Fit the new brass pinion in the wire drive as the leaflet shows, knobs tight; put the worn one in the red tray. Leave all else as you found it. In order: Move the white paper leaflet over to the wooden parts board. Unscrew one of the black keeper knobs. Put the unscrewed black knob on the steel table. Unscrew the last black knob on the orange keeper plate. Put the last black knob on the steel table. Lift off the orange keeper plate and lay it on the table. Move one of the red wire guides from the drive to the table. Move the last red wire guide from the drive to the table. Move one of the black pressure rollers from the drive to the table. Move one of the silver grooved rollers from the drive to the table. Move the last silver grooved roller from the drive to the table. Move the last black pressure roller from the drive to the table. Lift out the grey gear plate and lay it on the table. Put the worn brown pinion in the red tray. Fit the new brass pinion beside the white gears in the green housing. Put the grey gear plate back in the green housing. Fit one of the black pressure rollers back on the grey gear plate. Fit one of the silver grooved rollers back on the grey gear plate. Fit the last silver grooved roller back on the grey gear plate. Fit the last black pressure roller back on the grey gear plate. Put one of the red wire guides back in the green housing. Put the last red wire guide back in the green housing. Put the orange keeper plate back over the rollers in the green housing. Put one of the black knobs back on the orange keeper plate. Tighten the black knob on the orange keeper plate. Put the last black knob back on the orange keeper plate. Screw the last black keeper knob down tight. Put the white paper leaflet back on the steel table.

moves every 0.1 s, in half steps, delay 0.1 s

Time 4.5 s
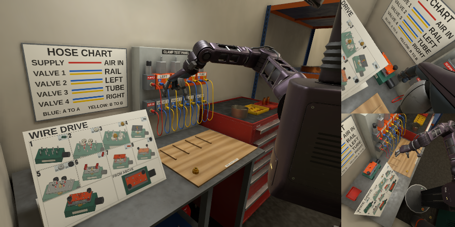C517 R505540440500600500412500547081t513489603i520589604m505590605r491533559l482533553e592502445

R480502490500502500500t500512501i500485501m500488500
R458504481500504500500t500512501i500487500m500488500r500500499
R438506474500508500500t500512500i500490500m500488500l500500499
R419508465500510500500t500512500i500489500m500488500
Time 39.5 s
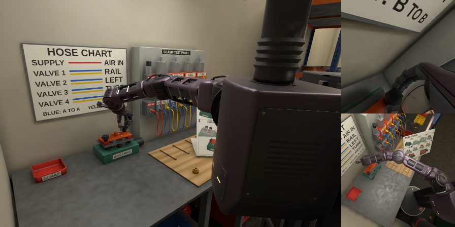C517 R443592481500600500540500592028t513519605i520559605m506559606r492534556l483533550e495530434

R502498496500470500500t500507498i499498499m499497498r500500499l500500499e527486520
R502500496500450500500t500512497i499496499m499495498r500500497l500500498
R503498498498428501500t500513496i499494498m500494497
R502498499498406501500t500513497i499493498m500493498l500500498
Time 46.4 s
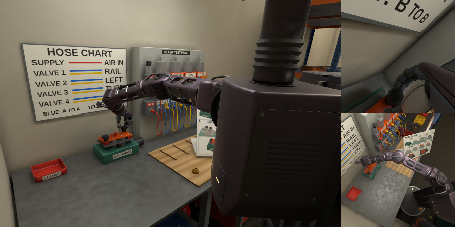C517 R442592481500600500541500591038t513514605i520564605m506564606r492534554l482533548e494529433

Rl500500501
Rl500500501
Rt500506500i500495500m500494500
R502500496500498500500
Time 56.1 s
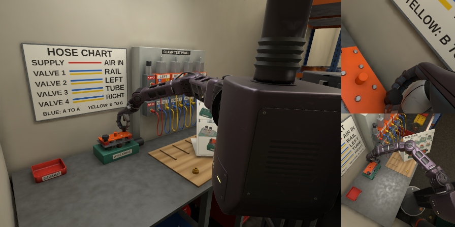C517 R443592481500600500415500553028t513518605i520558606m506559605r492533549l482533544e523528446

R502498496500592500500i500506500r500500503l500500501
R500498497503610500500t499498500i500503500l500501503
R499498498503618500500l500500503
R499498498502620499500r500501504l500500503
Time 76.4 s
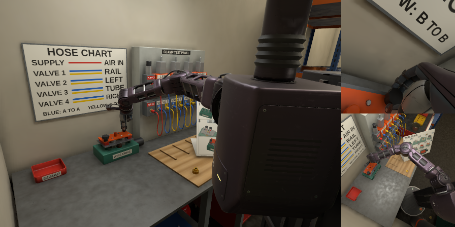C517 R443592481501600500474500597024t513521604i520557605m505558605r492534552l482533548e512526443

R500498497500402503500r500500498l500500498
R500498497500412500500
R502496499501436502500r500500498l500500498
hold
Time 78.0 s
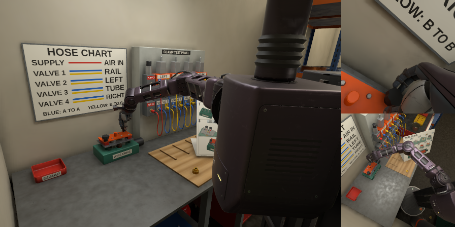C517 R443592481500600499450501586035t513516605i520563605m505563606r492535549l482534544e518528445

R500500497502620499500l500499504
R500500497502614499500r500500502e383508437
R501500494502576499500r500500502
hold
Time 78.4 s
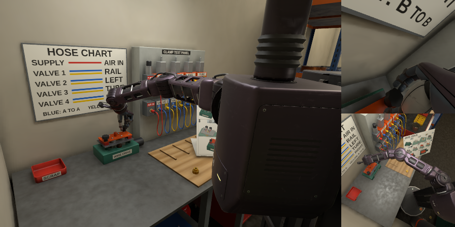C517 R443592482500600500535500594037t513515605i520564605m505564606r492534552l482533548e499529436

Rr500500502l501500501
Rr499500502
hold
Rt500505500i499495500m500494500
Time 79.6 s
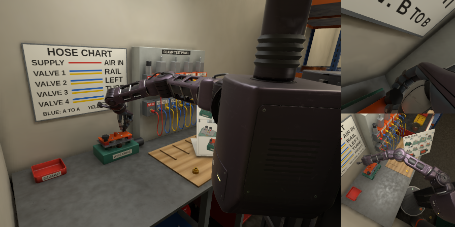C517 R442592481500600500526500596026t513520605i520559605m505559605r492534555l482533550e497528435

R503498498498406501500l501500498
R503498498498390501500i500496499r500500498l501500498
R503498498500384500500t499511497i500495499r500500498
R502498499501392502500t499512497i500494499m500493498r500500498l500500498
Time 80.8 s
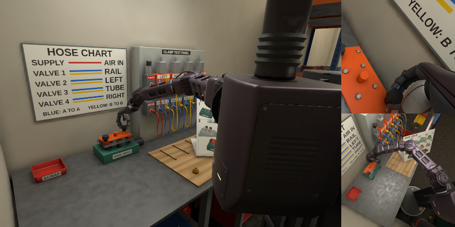C517 R443592481500600500411500546025t513521604i521557605m505558606r492534548l482534544e523527446

R500498500500506500500t500501500i500499500m500499499r500499500
R500498497500518500500t500499500i500501500m500501499r500499501l500499501
R500498497500540500500t500497500i500503501m500504500
R502500496500566500500t500495500i500506500m500506500r500500501
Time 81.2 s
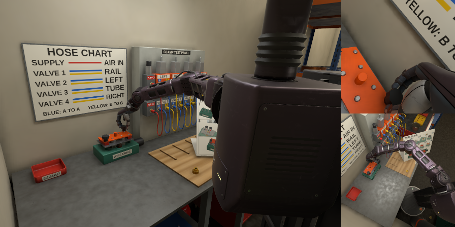C517 R443592481500600500415500553028t513519605i520559605m505560605r492534548l482534544e522527446

R500500497500592500500t500495500i500506500r500500503l500500501
R498498497500610500500t500497500i500504500m500502500r500499503l501499504e439492485
R499496498503618500500i500501500r500499503
R499496498503620500500r500501503l500500503
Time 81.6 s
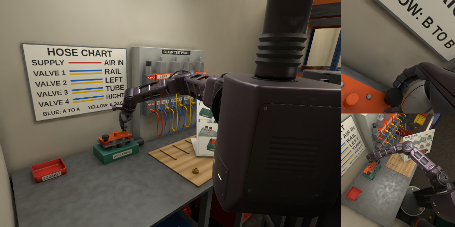C517 R443592481500600499463501593037t513514605i520565606m505564606r492533551l482533546e517527444

R500498497502620499500r500501503l500500502
R500500497500606497500r500501503e389518438
R501500494499566498500l500500501
R501496494l500500501
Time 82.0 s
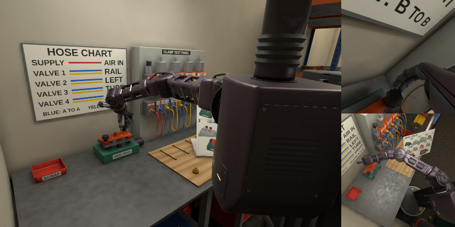C517 R443592482500600500536500593037t513514605i520564605m505564606r492534555l482533549e498528436

hold
hold
Rt500503500i500497500m500497500
R499500496502498499500t500505500i500494500m500494500
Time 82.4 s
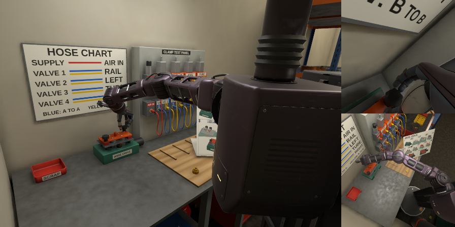C517 R443592481500600500541500591037t513514605i520564605m505564606r492534555l482533550e494529433

R500498497502496499500t500506500
R502498496500494500500t500505500i500494500m500494500
R503498498500490500500t500505500i500494500m500494500
R503498498500480500500t499500500i500496500m500499500
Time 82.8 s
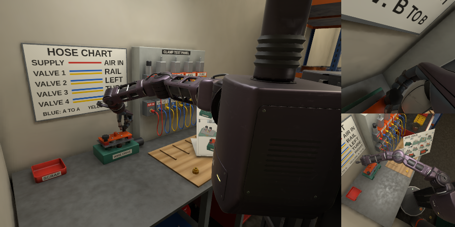C517 R443592481500600500538500592027t513519605i520558606m505559606r492534555l482533550e494528434

R502498499500460500500t500506498i499497499m500497498
R502498496498440501500t500512497i499496498m500495497r500500498l500500498
R502498496498416501500t501516496i499494498m500493497l501500498
R503498498498398501500r500500497
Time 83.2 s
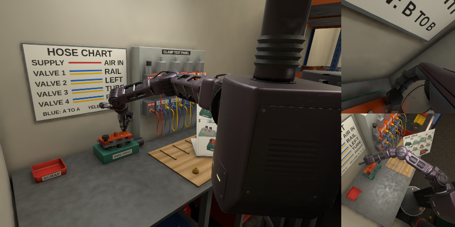C517 R443592481501600500508500600025t513520604i520557605m506558605r492534554l482533549e502527438

R503498498501388502500l501501498
R503496498500386503500m499493498r500500498e575498527
R502498499500396503500r500500498l500500498
R500498497498408501500
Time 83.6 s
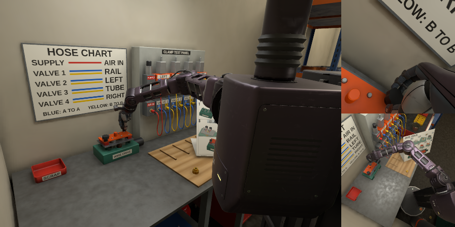C517 R443592481501600500438501578024t513521604i521557605m505558605r492534552l483534547e518526445

R502498499501426502500t502513497r499500498l500500498
R502496499501454502500
Ri498493498r500500498l500501498
hold
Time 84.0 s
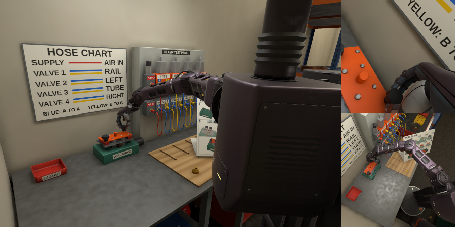C517 R443592481500600500411500546024t513520604i521557605m505558605r491534550l482534545e522527446

Rt500514497r500501498
hold
R502496499
R502492499
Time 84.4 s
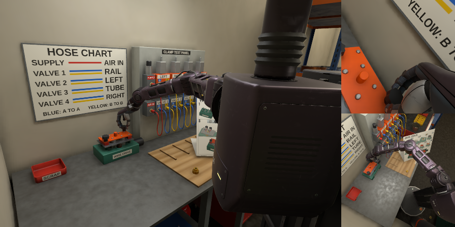C517 R443592481500600500411500545024t513520605i520557605m505557605r492535548l482534544e522527446

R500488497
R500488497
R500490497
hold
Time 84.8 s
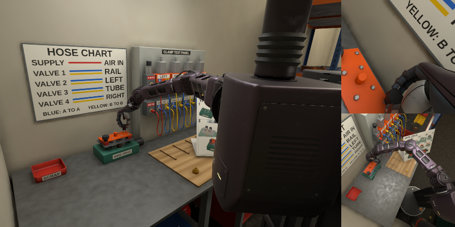C517 R443590481500600500411500546024t513520605i520557605m505557605r492535548l482534543e523527446

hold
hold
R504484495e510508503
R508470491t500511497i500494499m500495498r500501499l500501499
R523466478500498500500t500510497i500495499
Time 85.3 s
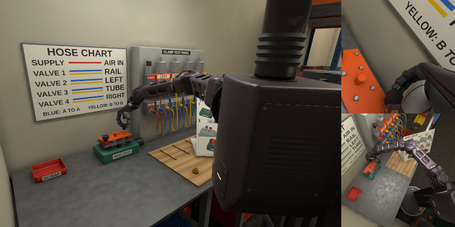C517 R443589481500600500411500546024t513520605i520557605m505557605r492535548l482534543e523527446

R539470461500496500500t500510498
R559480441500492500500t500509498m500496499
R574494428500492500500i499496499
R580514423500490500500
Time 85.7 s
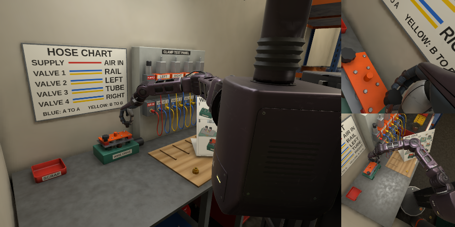C517 R450583475500600501410500543025t512520604i520557605m505557605r492536547l482535543e535528448

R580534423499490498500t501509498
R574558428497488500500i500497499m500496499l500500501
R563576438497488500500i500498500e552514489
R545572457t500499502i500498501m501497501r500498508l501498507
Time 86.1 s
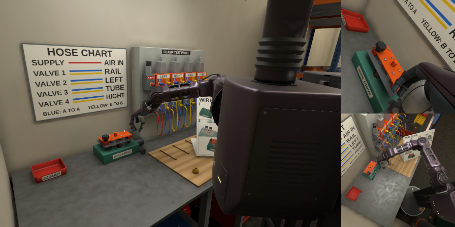C517 R465589461499600501407499537012t513528603i520553604m505554604r492536547l482535543e552530447

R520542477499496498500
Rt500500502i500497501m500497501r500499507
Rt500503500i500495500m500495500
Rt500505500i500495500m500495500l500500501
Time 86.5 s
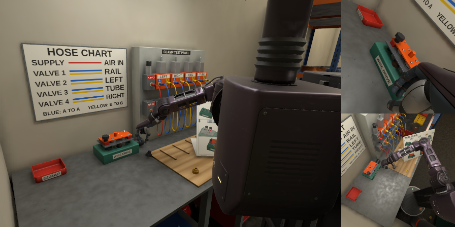C517 R471598455500600500406500534011t513527605i520551605m506551605r492534554l483533549e556531446

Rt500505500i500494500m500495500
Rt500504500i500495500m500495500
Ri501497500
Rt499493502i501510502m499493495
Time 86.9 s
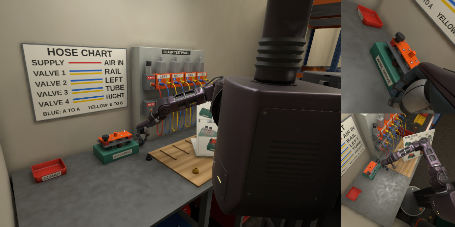C517 R471598456500600500406500534000t513532605i520545606m505545605r492534555l482533550e556531446

Rt499476503i499527503m499489481
Rt500467501i494539500m499491466
Rt501467498i495532498m501499464
Rt501476496i496521495
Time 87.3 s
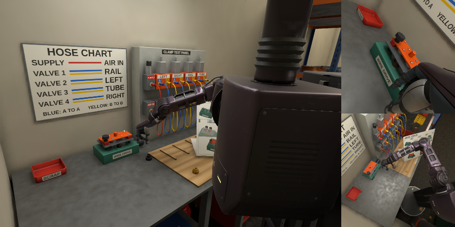C517 R471598456500600500406500534023t512514608i519568609m504532587r492534555l482533550e556531446

Rt500485497i496510497
Rm500501497
hold
Ri499500500
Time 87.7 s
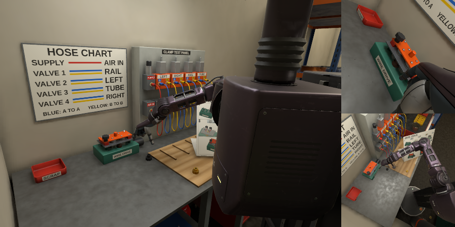C517 R471598456500600500406500534059t513490604i514589604m505536563r492534555l482533550e556531446

R502506496509498498500t500512501i500489501
R508516494522496493500t500516501
R511524492536496488500t500515501i500487501
R513526490546494485500t500512500i500488500
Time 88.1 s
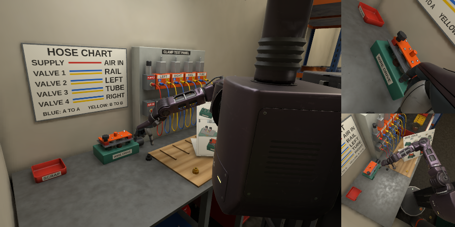C517 R472600455502600506405499532047t513499605i513580605m505536563r492534555l482533550e556531446

R511526492551494485500t500513500i500487500
R511526492552492483500t500513500i500489500
R511526492552492483500t500502500i500499500
R511528492551492485500t500504499i500495499m500500498r500500499l500500499
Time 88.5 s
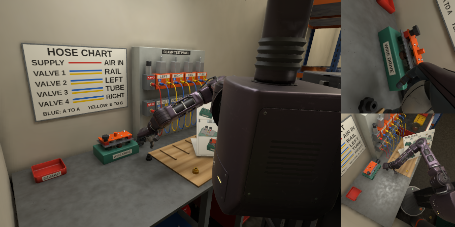C517 R474605455511592539404499528024t513514605i513566605m505536563r492534555l482533550e549531447

R511526492545494487500t500502500i500495500m500501500r500500501l500499500
R510522493533496491500i500495500
R506514495521498494500t500501500i500499500m500500501r500500501
Rt500506499i500494499m500500499r500500499l500501499
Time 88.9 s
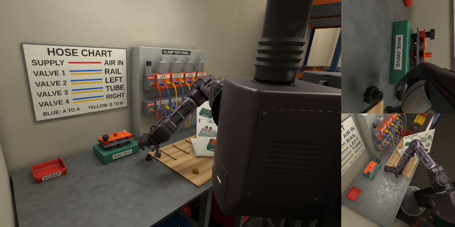C517 R477609455516575564403500524019t513517604i513561605m505537562r492534556l482532550e537532448

Rt500502500i500497500m500499500r500500499l500501500
Rt500506499i500494499m500500498r500500498l500501499
Rt500498501i500502501m500500501r500500501l500500501
Rt500498500r500500501
hold
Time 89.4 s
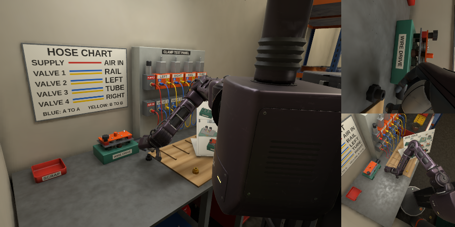C517 R477610455516572568403499524012t513522604i513557605m505536561r492534555l482533549e535532447

R499500498
hold
R499502498
hold
hold
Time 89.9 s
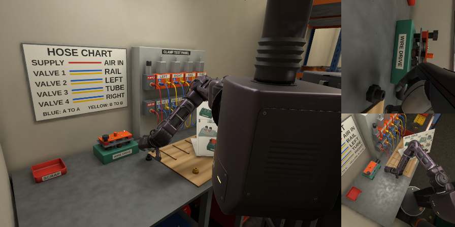C517 R477610455516572567403500524017t513519604i513560606m505536562r492534556l482533550e535532447

hold
R500508500
R500518500
R500526500
R499526498
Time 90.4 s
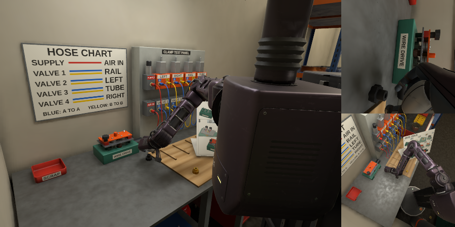C517 R477612455516572568403499524017t513519604i513560606m505536562r492534556l482533550e533532447

R499522498
R500516497
hold
hold
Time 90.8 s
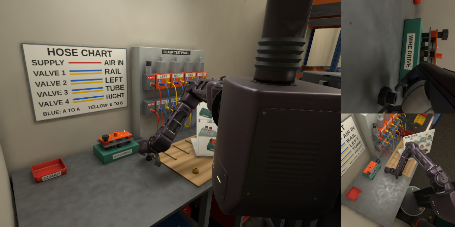C517 R477617455516572568403500524017t513519604i513560606m505536562r492534556l482533550e529534447

hold
Rt500505500i500494499
hold
Ri500494500
Rt500504500i500496500
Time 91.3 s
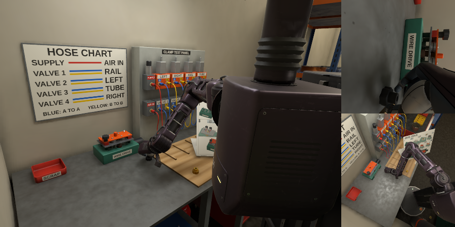C517 R477617455516572567403500524012t513522604i513556605m505536562r492534556l482533550e529534447

Ri500496500
Rt500503500i500497500
Rt500501500
Rt500504499i500495498m500500498r500500498l500500498
R499498498t500503499m500500497e507504500
R499486498t500505499i501494499r500500497e518502501
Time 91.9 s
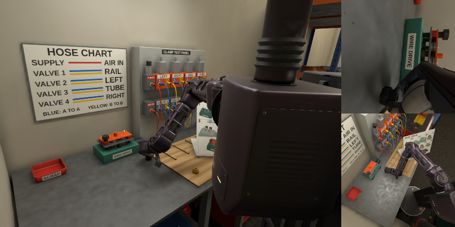C517 R477617455516572567403500524007t513525604i513552606m505536562r492534555l482533550e529534447

R500474497499500498500m500500497l501500498
R495460494493498500500t500506499i500496500r500500498
R488456487484496499500
R471460474473492500500
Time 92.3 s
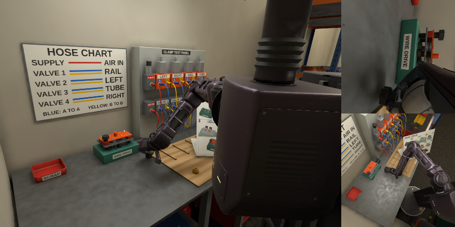C517 R477613455516573566403500523007t513525604i513551606m505537558r492534553l482533548e534533447

R455470459463490500500t500504499i501495498m500500499r500501499l500501499
R441482447454488502500
R434492442446488501500
R434496442441486501500
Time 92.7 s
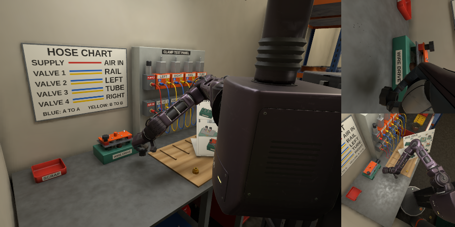C517 R469607447513587548402505516006t513525604i513551605m505537557r492535551l482534546e538531448

R437496445440486503500t501507498i501494498
R441496447440486503500t501508498i501493498m500500499r500500499l500500499
R439498448440486503500m500500498r500500498l500500498
R439498448441486501500
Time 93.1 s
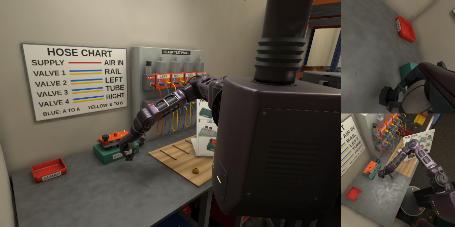C517 R456607435510599511401509504006t513525604i513551605m505537557r492535551l482534546e532530447

R440498450442488503500m500501498r499501498
R436500448442488503500e439526485
R434502445442488503500e433544480
R436508441444488502500e433556473
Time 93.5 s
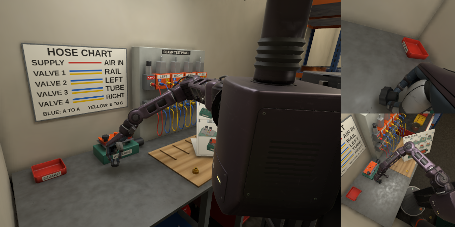C517 R444607424510596473401508491006t513526604i513551605m505538555r491535549l482534544e521532445

R440512443450488503500
R454522455461492504500
R469532468472494503500
R487532482483496500500e477554472
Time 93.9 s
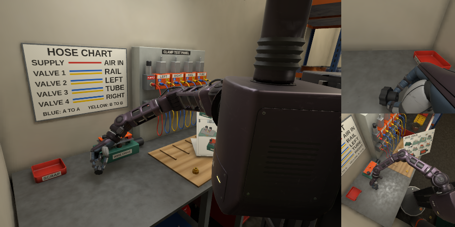C517 R432610413512582444402502482006t513526604i513551605m505538555r491536549l482534544e508544439

R497526492490498500500
R503516498
hold
hold
